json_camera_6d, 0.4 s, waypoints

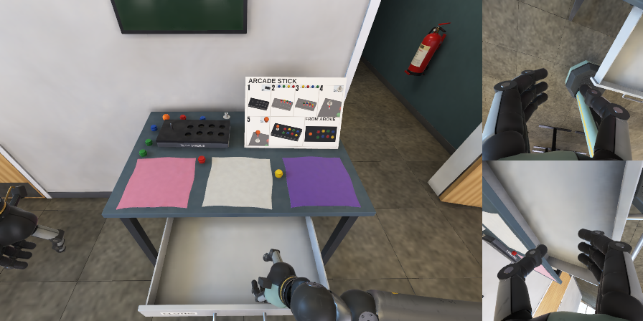R 66 305 625, -27 20 94, -19 95 -25, 50, tips 0 -35 145, 23 33 147, 0 33 146, -23 33 147. L -457 206 523, 1 71 70, 97 -16 16, 52, tips 0 37 145, 23 -32 146, 0 -32 146, -23 -32 146. Base. Head 0 45. Camera 1494, 0 -71 -71
{"right": {"position": [0.066, 0.305, 0.625], "rotation": [0.946, 0.244, 0.216, -0.187, 0.949, -0.253], "gripper": 0.050, "thumb": [0.000, -0.035, 0.145], "index": [0.023, 0.033, 0.147], "middle": [0.000, 0.033, 0.146], "ring": [-0.023, 0.033, 0.147]}, "left": {"position": [-0.457, 0.206, 0.523], "rotation": [-0.227, -0.683, 0.694, 0.974, -0.164, 0.158], "gripper": 0.052, "thumb": [0.000, 0.037, 0.145], "index": [0.023, -0.032, 0.146], "middle": [0.000, -0.032, 0.146], "ring": [-0.023, -0.032, 0.146]}, "base": [0.000, 0.000, 0.000], "head": [0.000, 0.785]}

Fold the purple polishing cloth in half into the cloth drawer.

{"right": {"position": [0.072, 0.276, 0.648], "rotation": [0.923, 0.280, 0.263, -0.213, 0.943, -0.258], "gripper": 0.050, "thumb": [0.000, -0.035, 0.145], "index": [0.023, 0.033, 0.147], "middle": [0.000, 0.033, 0.146], "ring": [-0.023, 0.033, 0.147]}, "left": {"position": [-0.486, 0.354, 0.544], "rotation": [-0.372, -0.650, 0.663, 0.928, -0.260, 0.265], "gripper": 0.050, "thumb": [0.000, 0.034, 0.145], "index": [0.023, -0.033, 0.147], "middle": [0.000, -0.033, 0.147], "ring": [-0.023, -0.033, 0.147]}, "base": [0.000, 0.000, 0.000], "head": [-0.002, 0.784]}
